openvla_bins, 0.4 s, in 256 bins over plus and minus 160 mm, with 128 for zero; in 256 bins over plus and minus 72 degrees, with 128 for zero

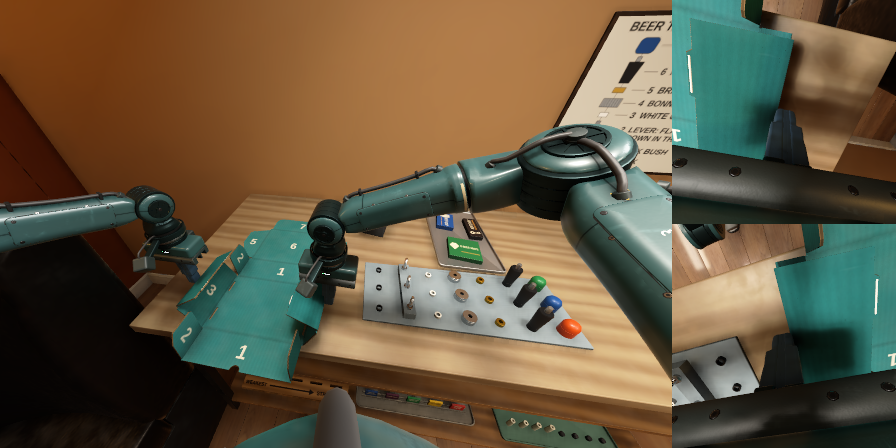R -15 165 500, -1 81 59, -98 -12 15, 0. L -350 129 550, 1 80 60, -99 -10 14, 0. Base. Camera 512, 0 -81 -59

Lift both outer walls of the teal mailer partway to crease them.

158 139 129 128 128 128 93 98 132 138 128 128 128 93 128 128 128
